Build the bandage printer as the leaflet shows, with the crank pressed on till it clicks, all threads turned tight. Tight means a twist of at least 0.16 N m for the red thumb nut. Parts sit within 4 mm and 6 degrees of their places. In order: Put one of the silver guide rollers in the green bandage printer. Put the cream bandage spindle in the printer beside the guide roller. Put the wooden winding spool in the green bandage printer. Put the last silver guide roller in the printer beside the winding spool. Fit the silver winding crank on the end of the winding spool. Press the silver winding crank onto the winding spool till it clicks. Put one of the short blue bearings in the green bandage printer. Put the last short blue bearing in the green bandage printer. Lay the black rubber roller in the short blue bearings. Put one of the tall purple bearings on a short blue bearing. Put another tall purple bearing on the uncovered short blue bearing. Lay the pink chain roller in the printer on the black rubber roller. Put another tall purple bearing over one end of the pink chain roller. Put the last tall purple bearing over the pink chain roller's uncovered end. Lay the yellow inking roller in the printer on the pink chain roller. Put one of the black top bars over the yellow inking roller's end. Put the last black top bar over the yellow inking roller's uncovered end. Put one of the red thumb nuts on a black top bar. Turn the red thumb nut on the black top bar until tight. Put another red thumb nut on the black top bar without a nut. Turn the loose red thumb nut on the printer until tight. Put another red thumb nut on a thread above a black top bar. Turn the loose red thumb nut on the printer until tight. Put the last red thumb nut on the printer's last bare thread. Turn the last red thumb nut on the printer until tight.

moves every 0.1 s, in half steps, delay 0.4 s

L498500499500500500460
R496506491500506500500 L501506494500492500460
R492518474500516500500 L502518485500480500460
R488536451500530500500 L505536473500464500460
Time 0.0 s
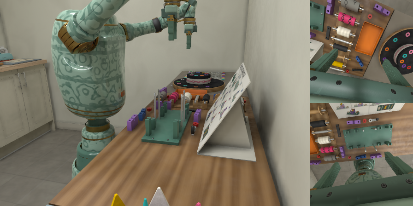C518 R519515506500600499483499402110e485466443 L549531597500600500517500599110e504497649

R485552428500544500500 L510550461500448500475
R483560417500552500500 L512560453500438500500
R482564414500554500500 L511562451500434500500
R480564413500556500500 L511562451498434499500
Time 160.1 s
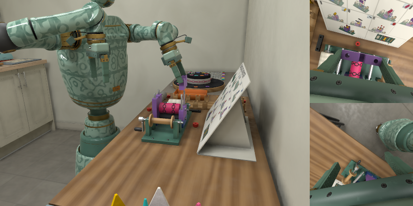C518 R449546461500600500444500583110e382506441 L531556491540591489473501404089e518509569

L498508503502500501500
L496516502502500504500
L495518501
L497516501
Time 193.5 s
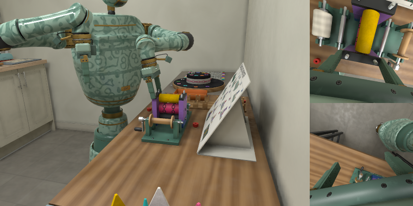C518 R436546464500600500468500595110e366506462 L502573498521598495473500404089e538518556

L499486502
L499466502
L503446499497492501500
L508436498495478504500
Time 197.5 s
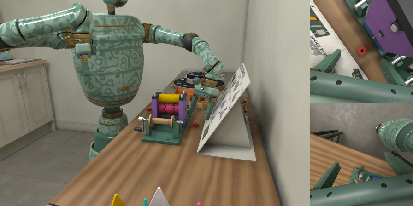C518 R436546464500600500468500595110e366506462 L548595492473595487454500589092e548520566

hold
L497502501
L495514501
L489528498
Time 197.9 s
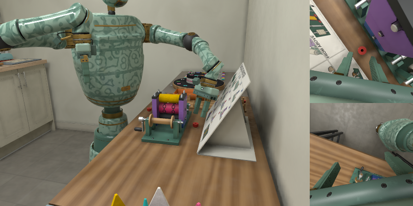C518 R436546464500600500468500595110e366506462 L548595492474595486454500589042e549520567

L486540496501500498500
L486542496
L488536497
L490526496
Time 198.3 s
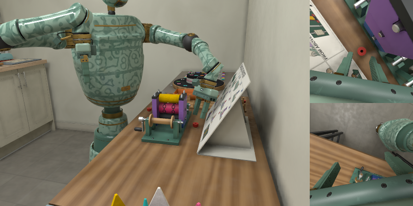C518 R436546464500600500468500595110e366506462 L548596492473595486454500589042e548521566

L497514498
hold
L500500500
hold
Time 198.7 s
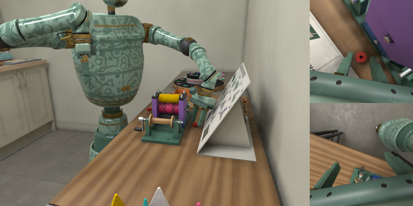C518 R436546464500600500468500595110e366506462 L545605491474596487454500589042e545526564

L499500502500500500478
L499498502
hold
hold
L500496500e499492497
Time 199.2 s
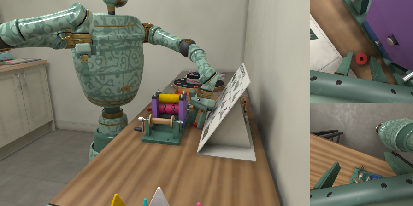C518 R436546464500600500468500595110e366506462 L545607490474596487454500589042e543528563

L505480503e506482501
L509462505e515472509
L509444505e522464514
L507434504e522458514
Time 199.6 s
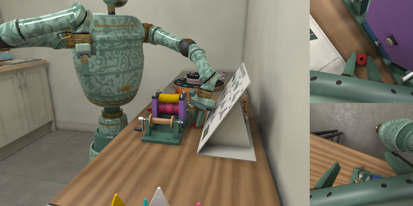C518 R436546464500600500468500595110e366506462 L545607490474596487454500589025e544528563

L503416502e522448514
L498404503e521440515
L494396506500498500500
L489394507500494500500
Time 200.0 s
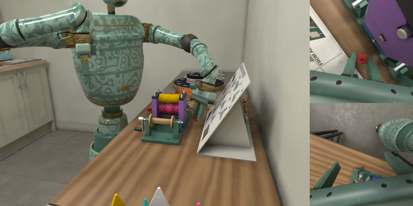C518 R436546464500600500468500595110e366506462 L546598491474596487454500589025e546522565

L479398511502490501500
L469406516502484501500
L453434523499478502500
L445466529499472502500
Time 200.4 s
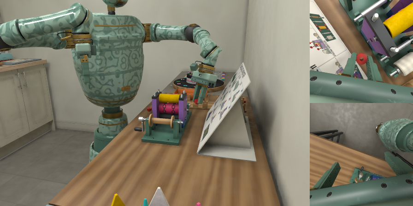C518 R436546464500600500468500595110e366506462 L546577492475596486453501588025e551510569

L455498524499478502500
L470516515501486503500
L485516505e498496499
L496508502500498500500
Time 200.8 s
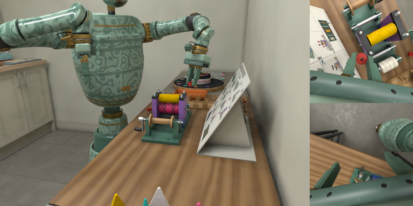C518 R436546464500600500468500595110e366506462 L539561495476596483443501582025e554496575

hold
hold
L501510503
L501518503
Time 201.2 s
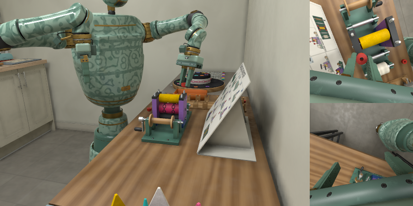C518 R436546464500600500468500595110e366506462 L532563498477595480434500575025e555493578

L501520503
L500516500
L500518500
L499518502
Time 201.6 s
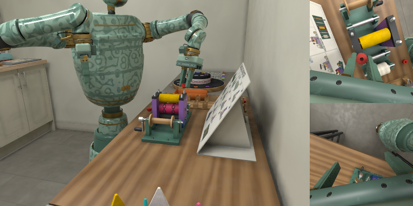C518 R436546464500600500468500595110e366506462 L533564498478595480434500575025e555492578

L499510502
hold
hold
L499504502500500500511
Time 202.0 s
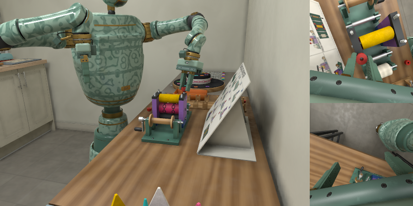C518 R436546464500600500468500595110e366506462 L533569498478595480434500575025e556495578

hold
hold
hold
L500498500502500497500
L500496500513498487500
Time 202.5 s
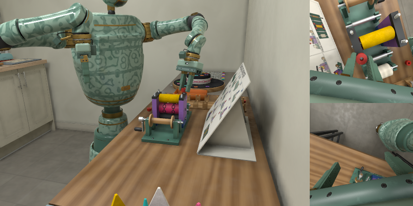C518 R436546464500600500468500595110e366506462 L533569499478595480434500575036e556495578

L500496500522494476500
L499496502528494470500
L499496502528494470500
L502496501517496480500
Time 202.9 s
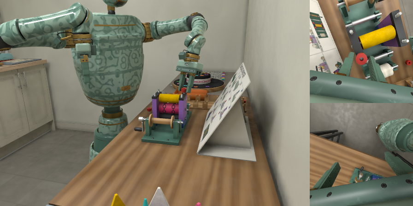C518 R436546464500600500468500595110e366506462 L533570499478596480434500575036e555495577

hold
hold
hold
L497500501500506500484
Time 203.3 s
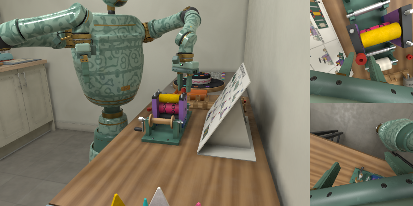C518 R436546464500600500468500595110e366506462 L533569498498600498431500572036e546489566

L497500501500516500500
L499500502500542500500
L502498501500570500500
L500498500500594500500
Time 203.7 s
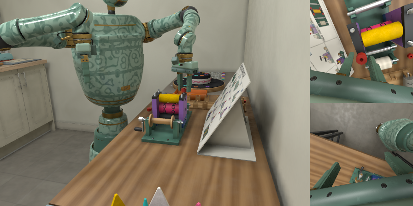C518 R436546464500600500468500595110e366506462 L533569499501600500431501572036e545488565

L499500502502606501500
L499500502502610501500
L499500502500612500500e510526504
L499500502500614500500
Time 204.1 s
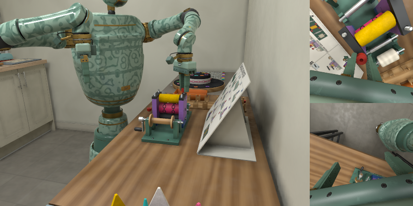C518 R436546464500600500468500595110e366506462 L533569498501600500463500593024e546491565

L499500502500614500500
L499500502502614501500
L499500502502612501500
L499498502500612500500
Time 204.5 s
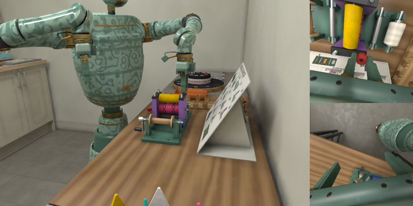C518 R436546464500600500468500595110e366506462 L533569498502600500533499594024e549497567

L501498503500612500500
L501498503500612500500
L501498503500612500500
L502498501500614500500
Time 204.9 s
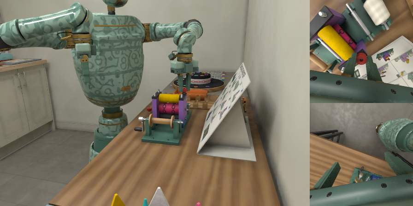C518 R436546464500600500468500595110e366506462 L533569498501600501596499528024e550504567

L502500501501614498500
L502500501499614497500
L502500501498612499500
L502500501500612500500
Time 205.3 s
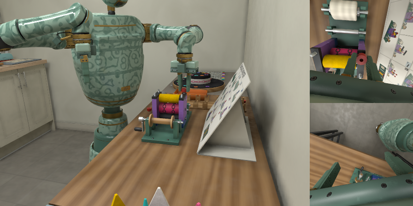C518 R436546464500600500468500595110e366506462 L533569498501600500585499448024e551510568

L502498501500612500500
L502498501498614499500
L502500501498614499500
L502498501500612500500
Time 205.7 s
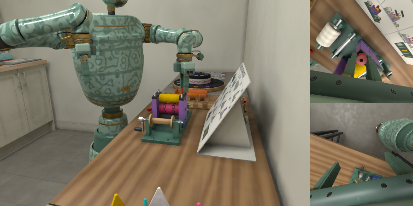C518 R436546464500600500468500595110e366506462 L533569498501600500528500404023e550516568

L502498501500612500500
L502498501498614499500
L502498501498614499500
L503500502498612499500
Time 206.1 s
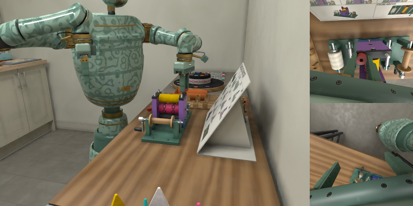C518 R436546464500600500468500595110e366506462 L533569498501600500439501421023e549522568

L503500502500612500500
L503500502501614498500
L503500502501610498500e482530496
L503500502500598500500
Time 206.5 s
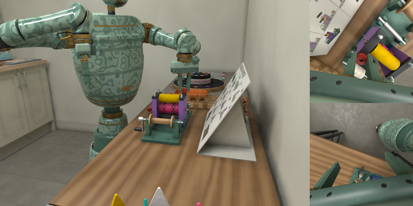C518 R436546464500600500468500595110e366506462 L532569498501600500400501493023e547528568

L503500502498580499500
L503500502498546499500
hold
L503500502501502498500
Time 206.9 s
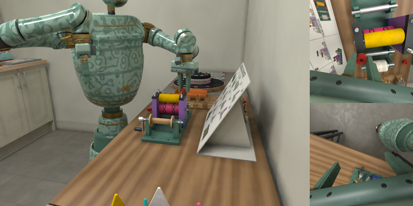C518 R436546463500600500468500595110e366506462 L532569498501600501426500568023e545533567

hold
hold
L503500502501468498510
L503500502501434498500
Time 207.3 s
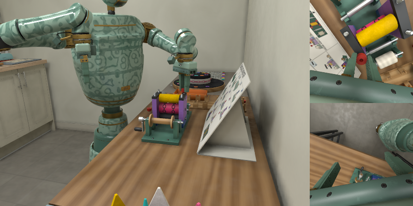C518 R436546464500600500468500595110e366506462 L532569498500600500449500586023e543536567

L502498501500408500500
L497498501500396500500
L497498501500390500500
L500498500500388500500e511478505
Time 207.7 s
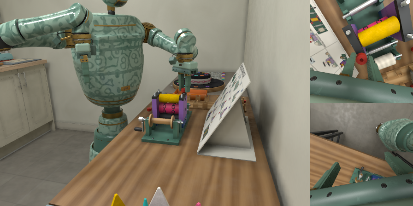C518 R436546464500600500468500595110e366506462 L533569499501600501437500577034e543535567

L500498500498388499500
L499500502498388499500
L499498502499390502500
L497498501499390502500
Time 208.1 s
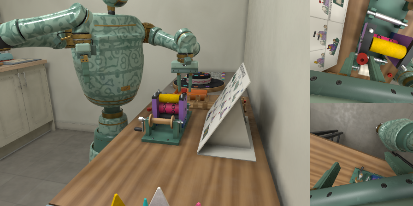C518 R436546464500600500468500595110e366506462 L533569498501600501401501511033e546530568

L497498501500388500500
L500498500500388500500
L500498500500388500500
L499500502500388500500
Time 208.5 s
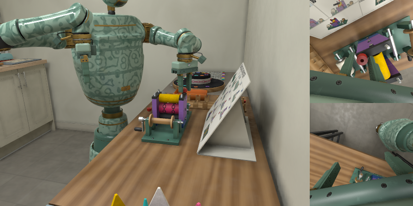C518 R436546464500600500468500595110e366506462 L533569499501600500424501434033e549524568

L499500502500390500500
L499498502499390502500
L500498500499388502500
L500498500500388500500
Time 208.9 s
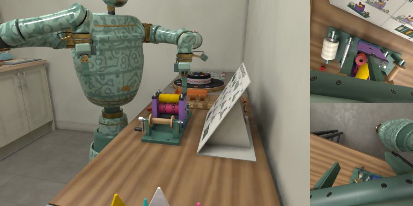C518 R436546464500600500468500595110e366506462 L533569498501600500498500400033e550518568

L499498502500390500500
L499498502500390500500
L499500502500388500500
L498500499500388500500
